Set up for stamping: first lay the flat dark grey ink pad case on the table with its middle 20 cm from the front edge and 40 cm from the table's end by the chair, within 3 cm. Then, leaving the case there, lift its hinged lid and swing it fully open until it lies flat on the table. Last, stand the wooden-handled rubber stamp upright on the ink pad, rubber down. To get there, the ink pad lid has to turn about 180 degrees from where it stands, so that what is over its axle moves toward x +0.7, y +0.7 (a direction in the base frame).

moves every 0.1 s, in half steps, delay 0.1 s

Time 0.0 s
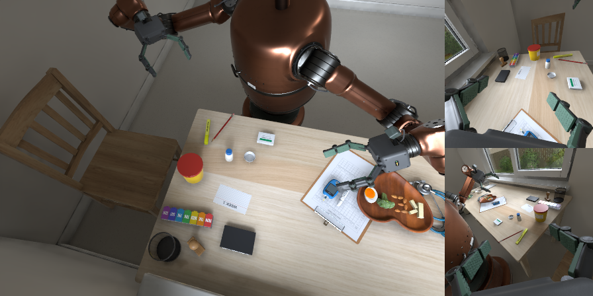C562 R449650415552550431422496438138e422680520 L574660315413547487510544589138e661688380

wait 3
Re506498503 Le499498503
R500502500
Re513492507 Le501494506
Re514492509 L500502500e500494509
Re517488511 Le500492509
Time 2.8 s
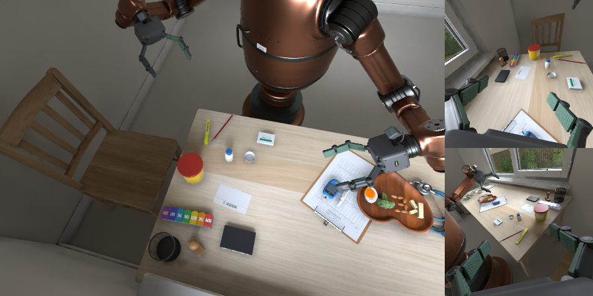C562 R449650415552550431422496438138e445659530 L574660315413547487510544589138e657672395

Re527464509 Le489466522
Re526462507 L500498500e488466520
Re526462507 Le488464520
Re526462507 Le488464520
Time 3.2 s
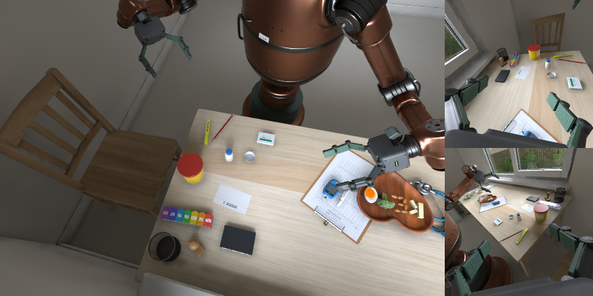C562 R449650415552550431422496438138e449654531 L574660315413547487510544589138e655667398

Re523464506 Le488466520
Re521468505 Le489470517
R500498500e515472503 Le491474514
Re513478502 L501498502e492476511
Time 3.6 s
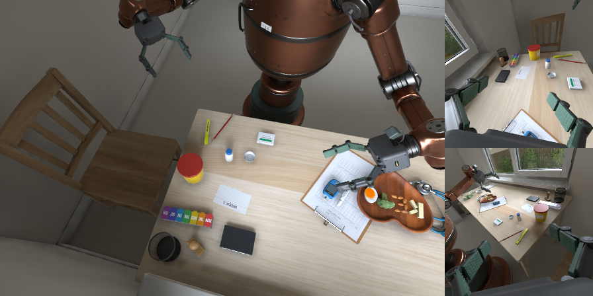C562 R449650415552550431422496438138e453648532 L574660315413547487510544589138e653662401

Re513480502 Le496480509
hold
Re507486501 L500498500e497486506
R500498500 Le497488504
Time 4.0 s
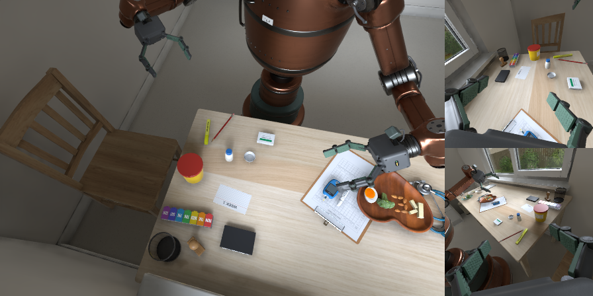C562 R449650415552550431422496438138e455645532 L574660315413547487510544589138e652658403

hold
hold
R501498502
hold
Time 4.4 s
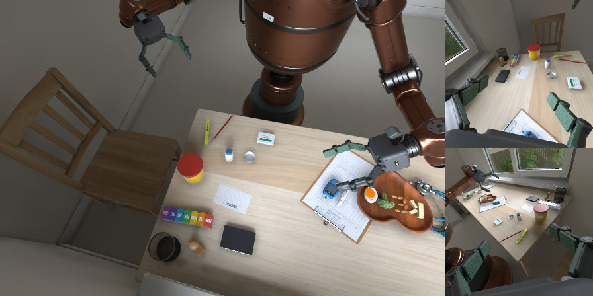C562 R449650415552550431422496438138e456643532 L574660315413547487510544589138e651657403

hold
R514510475502512499487 L475484491507486496500
R529524447502522499500 L450470481515474494500
R544538416504534500500 L425460473520462492500
R550546402504540500500 L419458470520456492500e488500455
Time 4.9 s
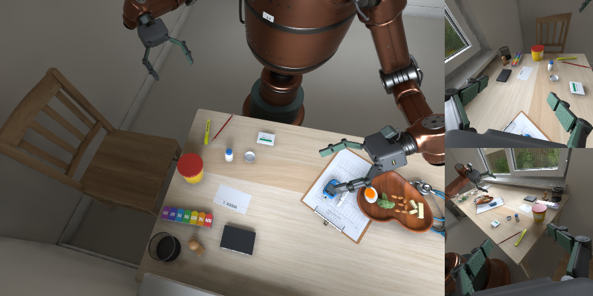C562 R452652410548550428418497443127e457644532 L569658313415550482503539592138e651657402

R556548392506544499500 L415460470521454493500e479502446
R559550388506546499500e534540453 L414464468520454494500e469506435
R560550385504548500500e538540442 L413470466521454496500e458508427
R560552385504548500500e543542430 L410478466519452497500e445514425
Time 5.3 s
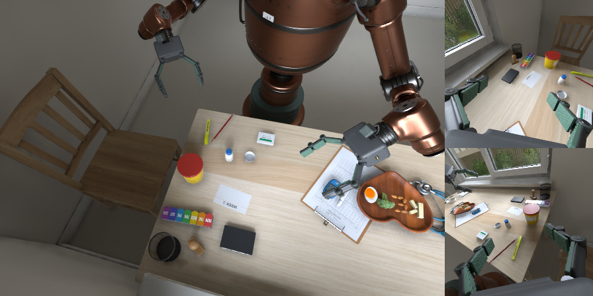C562 R461660393530553421407499464125e461650527 L556652308424557468482528594138e648657394

R561552387504548500500e550544418 L410488466517452498500e429520429
R559552388506548499500e562546407 L408498467516450501500
R558548391506548499500 L411510467514450502500
R554546395504544500500 L413522466514450502500
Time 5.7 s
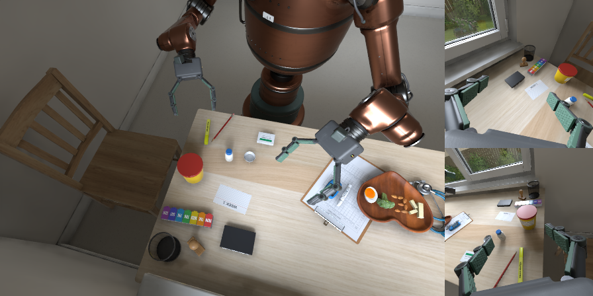C562 R470669375509556417401500489125e469657515 L541651303435561455457520588138e638660382

R549540404504534500500 L418534468513450502500
R542536420503522501500 L422544471511450503500
R529524447 L425554473510450506500
R517514471 L431556475508452507500e398532512
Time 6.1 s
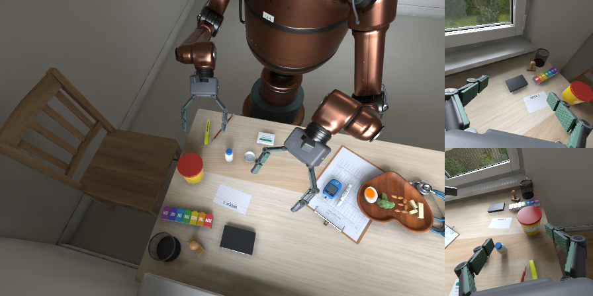C562 R478676360495557418400500507125e480662499 L528656297448564443434513574138e621665377

R506504490 L442550479505458506500e471492461
L451540485505466504500e547434395
L464536487502472504500e592380339
L472540490505476504500e587344320
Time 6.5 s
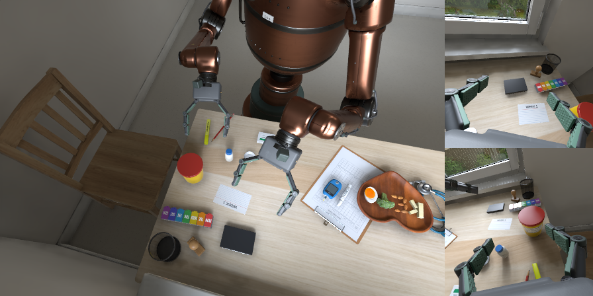C562 R479677358493557418400500508125e483663496 L518664294460564435419508558138e612666373

L474546489505476504500e552316313
L473552487505472504500e505304319
L475556482505468504500e460314341
L478562475504464507500e425334370
